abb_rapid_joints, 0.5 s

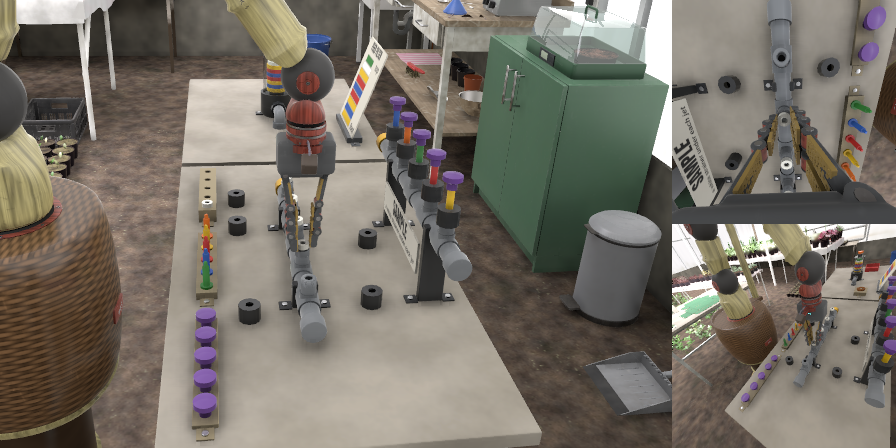R joints 0 9 33 102 1 36 -96, 524 6 112, -1 1 -100, -100 -10 1, 20. Torso joints 249. Camera 505 -1079 697, 6 89 -46, 100 -5 4
MoveAbsJ [-0.3,8.6,33.0,102.1,0.7,36.3,-95.8], vmax, fine, tool0;
g_MoveTo 20.3;
Set_torso [248.6];

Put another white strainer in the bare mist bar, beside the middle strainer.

MoveAbsJ [-0.4,8.7,33.2,102.1,0.6,36.0,-95.7], vmax, fine, tool0;
g_MoveTo 34.5;
